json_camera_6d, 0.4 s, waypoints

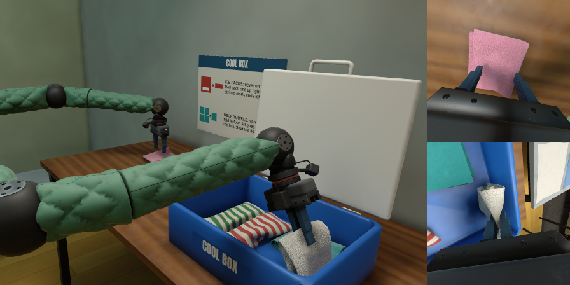R 198 206 685, 31 94 -12, 60 -29 -75, 8. L -269 29 1596, -4 96 27, -61 -24 76, 69. Camera 525, 3 -96 -27
{"right": {"position": [0.198, 0.206, 0.685], "rotation": [0.739, -0.157, 0.655, 0.599, -0.293, -0.746], "gripper": 0.008}, "left": {"position": [-0.269, 0.029, 1.596], "rotation": [-0.794, 0.135, -0.592, -0.606, -0.235, 0.760], "gripper": 0.069}}

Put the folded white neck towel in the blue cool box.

{"right": {"position": [0.157, 0.239, 0.739], "rotation": [0.740, -0.157, 0.654, 0.598, -0.293, -0.746], "gripper": 0.000}, "left": {"position": [-0.269, 0.029, 1.596], "rotation": [-0.794, 0.134, -0.593, -0.606, -0.236, 0.759], "gripper": 0.069}}
